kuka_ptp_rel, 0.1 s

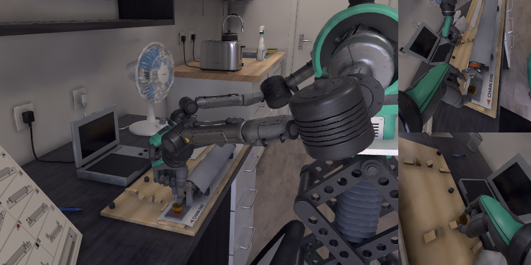R joints 52 7 -54 62 40 -53 0, 593 44 27, -1 0 -100, 76 65 0, 12, tips 15 27 124, 15 65 125, 6 44 74, -10 40 66, -21 39 60. L joints 33 79 -50 110 93 -40 -33, 428 286 75, -1 0 -100, -63 78 1, 21, tips 15 -22 124, 15 -72 125, 7 -44 74, -10 -40 66, -21 -39 59. Torso joints 266. Base. Camera 105 990 511, 33 -89 -33, -94 -35 0

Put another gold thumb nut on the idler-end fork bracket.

R: PTP_REL {A1 0.00, A2 0.17, A3 0.03, A4 0.51, A5 -0.07, A6 -0.32, A7 0.23}
R: GRIP(0.0)
R: SET_thumb({thumb_x 0.4, thumb_y 2.7, thumb_z -1.0})
R: SET_index({index_x 0.4, index_y -2.4, index_z -0.6})
L: GRIP(20.8)
